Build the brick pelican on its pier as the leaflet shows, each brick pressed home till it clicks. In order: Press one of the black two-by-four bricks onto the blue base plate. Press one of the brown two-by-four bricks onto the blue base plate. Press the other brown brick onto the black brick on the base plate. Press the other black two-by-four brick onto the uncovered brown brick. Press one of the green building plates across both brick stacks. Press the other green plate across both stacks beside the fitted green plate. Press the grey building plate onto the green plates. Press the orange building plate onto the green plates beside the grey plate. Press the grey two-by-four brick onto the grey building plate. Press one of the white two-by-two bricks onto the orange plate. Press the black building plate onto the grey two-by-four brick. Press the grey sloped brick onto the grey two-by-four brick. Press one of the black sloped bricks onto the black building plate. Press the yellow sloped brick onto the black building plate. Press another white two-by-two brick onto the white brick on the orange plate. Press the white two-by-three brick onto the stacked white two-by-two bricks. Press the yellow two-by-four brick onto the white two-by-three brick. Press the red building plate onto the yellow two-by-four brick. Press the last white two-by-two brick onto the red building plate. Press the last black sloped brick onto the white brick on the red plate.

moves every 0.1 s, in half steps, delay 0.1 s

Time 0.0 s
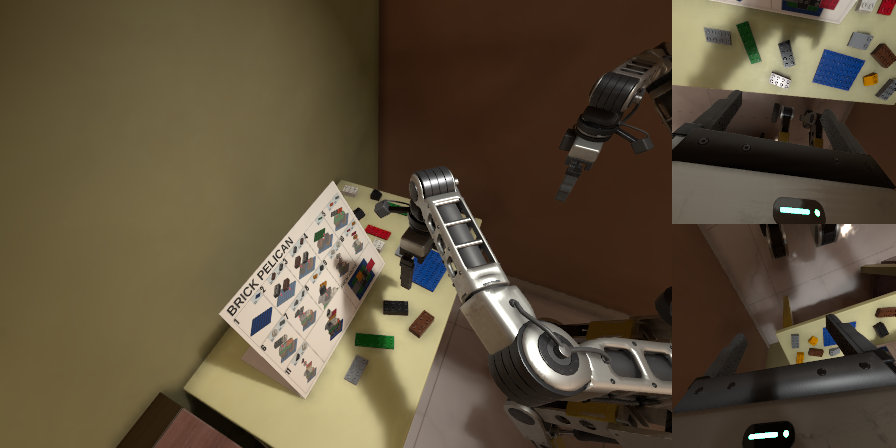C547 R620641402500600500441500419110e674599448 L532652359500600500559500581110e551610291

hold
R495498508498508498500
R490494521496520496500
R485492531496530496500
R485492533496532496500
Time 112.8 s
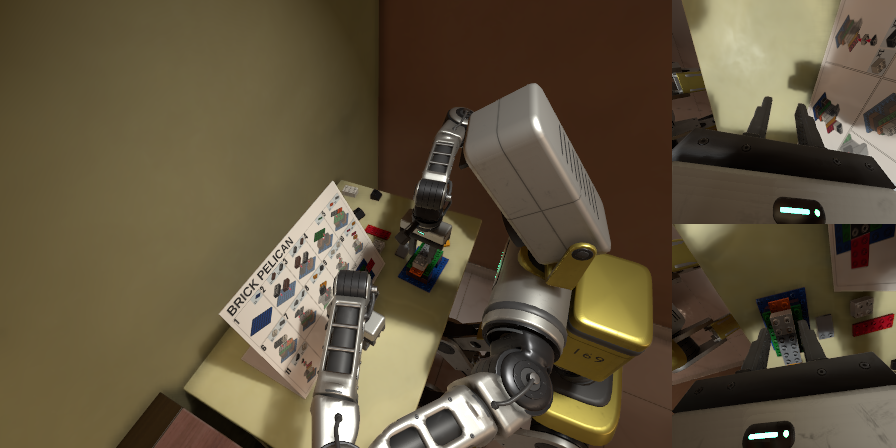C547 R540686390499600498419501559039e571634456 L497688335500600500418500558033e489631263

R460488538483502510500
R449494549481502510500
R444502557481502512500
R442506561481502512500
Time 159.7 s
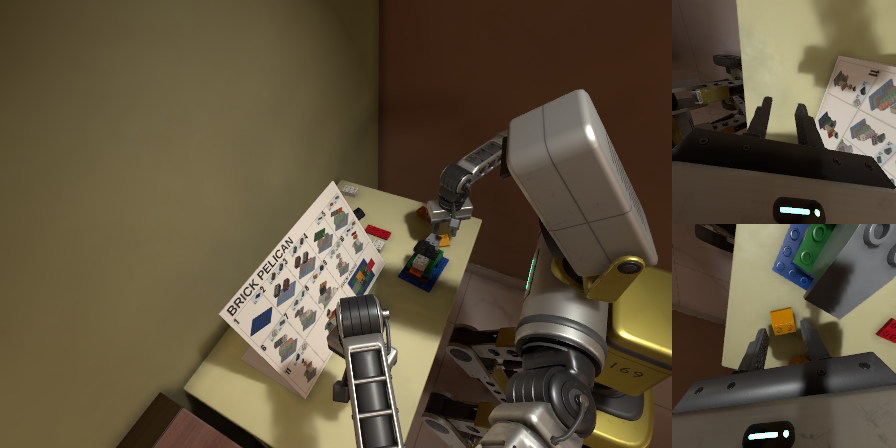C547 R563703420500600500400500491045e623648460 L499670311500600500418500558033e511632242

R500506500
hold
hold
R500500500500500500460
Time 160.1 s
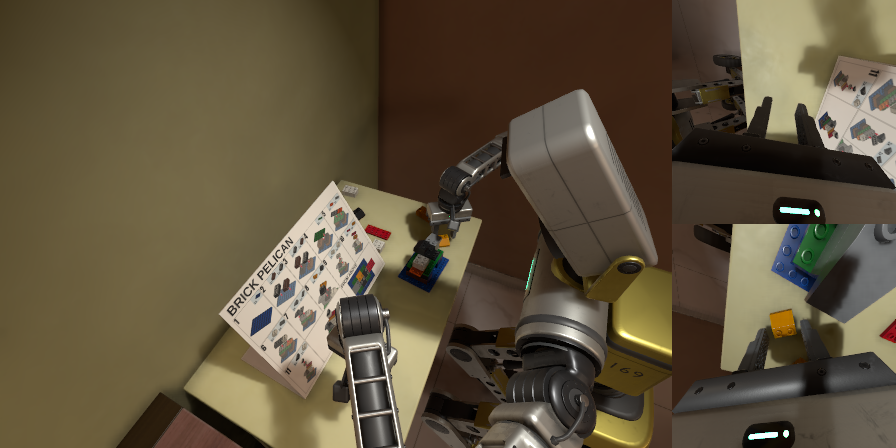C547 R563705420500600500400500492045e623649460 L499670311500600500418500558033e511632242

R500500500500500500460
R500500500500500500470
hold
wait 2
R500486500500496500500
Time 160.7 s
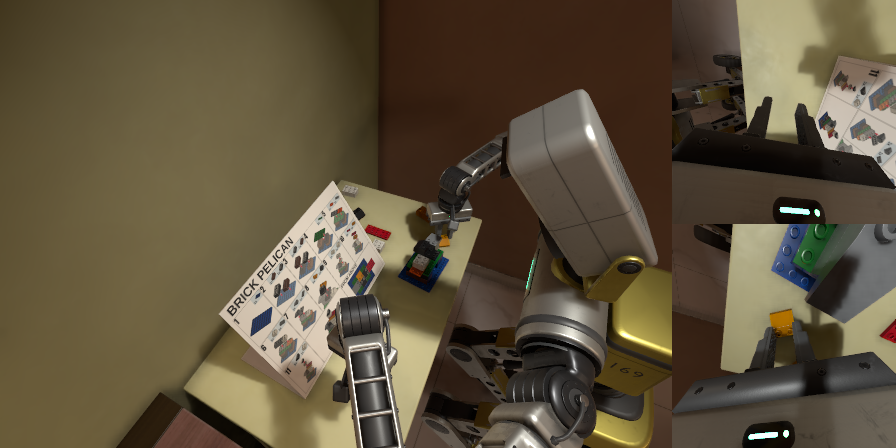C547 R563705420500600500400500492024e623649460 L499670311500600500418500558033e511632242

R500468500500492500500
R498444498500482500500e496474502
R496422496500470500500
R493406489500460500500
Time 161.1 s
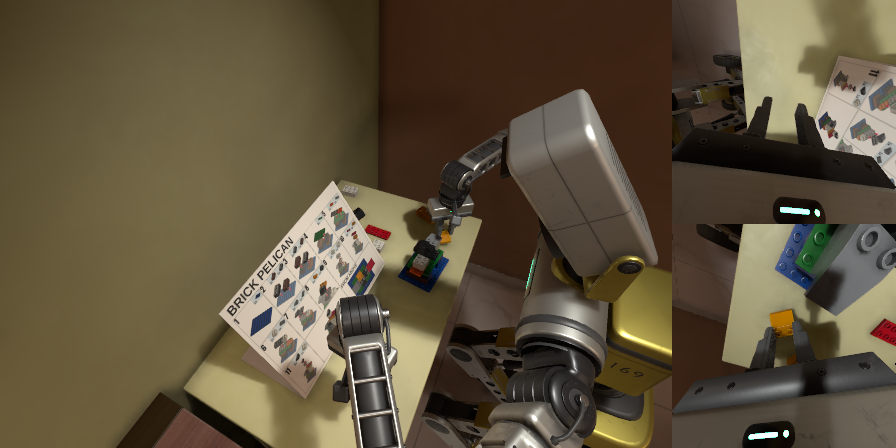C547 R563698420500600500401500485024e623646460 L499670311500600500418500558033e511632242

R488404481500452500500
R477412464500448500500
R469426449500448498500
R458454436500452498500e411466483
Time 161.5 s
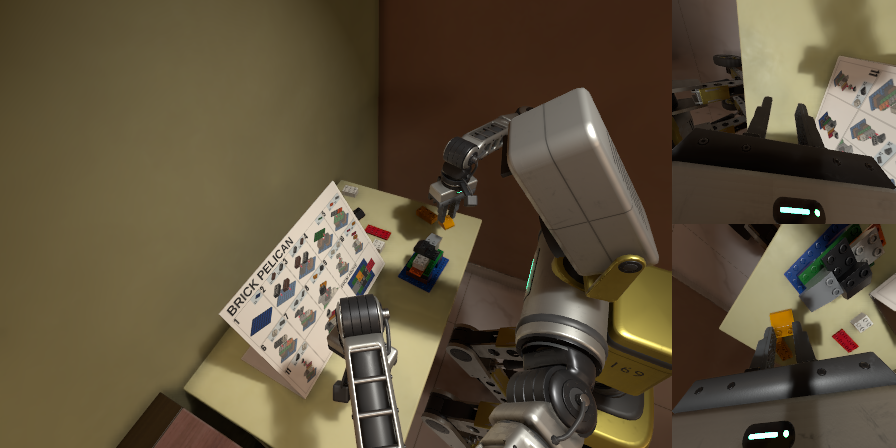C547 R561678416499600500412500453024e616639460 L499670311500600500418500558033e511632242

R453480425500454500500
R455500425500460500500
R460510436498466500500
R472518457498478500500
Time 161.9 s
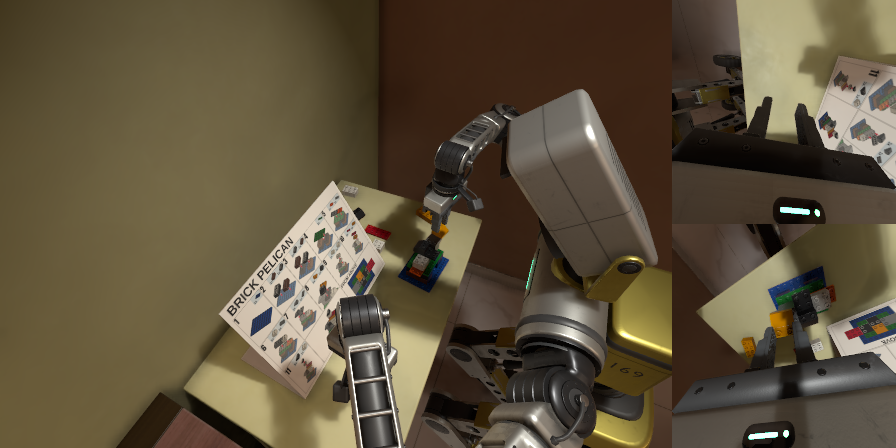C547 R551672401500600501432501427024e596633455 L499670311500600500418500558033e511632242

R486518479500488502500
R495512491500494502500
hold
hold
